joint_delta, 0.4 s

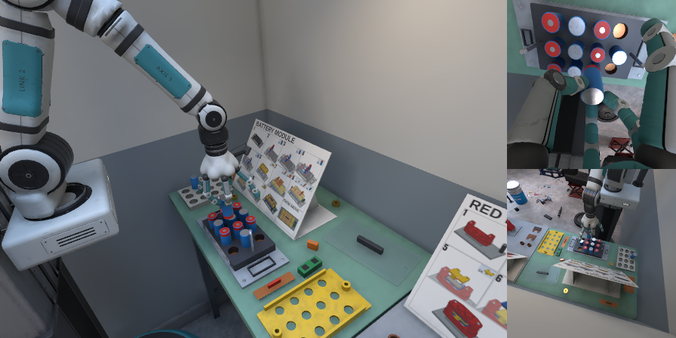R joints 10 14 130 0 36 125, 448 -67 186, -1 0 -100, -70 -71 1, 26, tips 0 -20 146, 89 -29 145, 13 18 146, -13 18 146, -90 -29 145. Torso joints 801. Base. Camera 234 -721 656, 38 78 -49, 87 -48 -10

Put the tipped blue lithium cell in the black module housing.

R582563507496432374485t500516491i499500500m490488493r509488492l500500500
